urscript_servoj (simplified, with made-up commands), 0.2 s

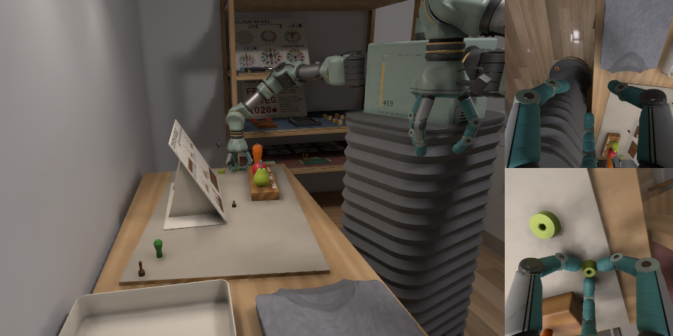R joints 81 88 -126 67 -84 57 -57, 253 -710 816, 0 0 -100, -97 -23 0, 27, tips 0 -21 133, 19 11 132, -18 11 133. L joints 96 58 -69 131 -121 136 36, 347 260 1141, 0 0 -100, 98 17 0, 66, tips 0 41 146, 36 -21 146, -35 -20 146. Torso joints 428. Base. Camera 947 644 1306, -47 -83 -30, -87 50 -3
right: servoj([1.4056, 1.5358, -2.1971, 1.1757, -1.4711, 0.9926, -0.9940])
right: rq_move(207)
right: set_thumb([0.000, -0.021, 0.133])
right: set_index([0.019, 0.011, 0.132])
right: set_middle([-0.018, 0.011, 0.133])
left: servoj([1.6833, 1.0095, -1.2108, 2.2891, -2.1115, 2.3754, 0.6250])
left: rq_move(137)
left: set_thumb([0.000, 0.041, 0.146])
left: set_index([0.036, -0.021, 0.146])
left: set_middle([-0.035, -0.020, 0.146])
set_torso([0.428])
set_base([0.000, 0.000, 0.0000])

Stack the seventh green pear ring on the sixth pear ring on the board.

right: servoj([1.3727, 1.5130, -2.2104, 1.1530, -1.4136, 0.9510, -1.0049])
right: rq_move(208)
right: set_thumb([0.000, -0.021, 0.134])
right: set_index([0.018, 0.010, 0.133])
left: servoj([1.6835, 1.0080, -1.2113, 2.2884, -2.1118, 2.3757, 0.6255])
left: set_index([0.035, -0.021, 0.146])
set_base([0.000, 0.000, -0.0003])
